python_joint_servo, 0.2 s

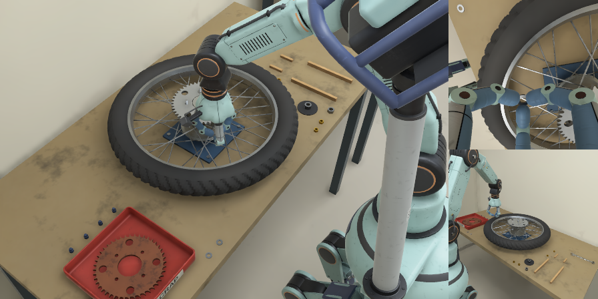R joints -22 11 106 -5 53 61, 400 165 181, 0 0 -100, 81 -59 0, 11, tips 0 -14 132, 11 6 132, -12 7 132. Torso joints 194. Base. Camera -168 777 1083, 44 -49 -75, -76 -66 -1
arm.servo_j([-0.389, 0.199, 1.858, -0.087, 0.918, 1.066])
arm.gripper.move(0.011)
arm.move_thumb(0.000, -0.014, 0.132)
arm.move_index(0.011, 0.006, 0.132)
arm.move_middle(-0.012, 0.007, 0.132)
torso.move(0.194)
base.move(0.000, 0.000, 0.000)

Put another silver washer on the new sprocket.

arm.servo_j([-0.297, 0.273, 1.743, -0.076, 0.950, 1.001])
arm.gripper.move(0.000)
arm.move_thumb(0.000, -0.011, 0.131)
arm.move_index(0.007, 0.004, 0.130)
arm.move_middle(-0.008, 0.005, 0.130)
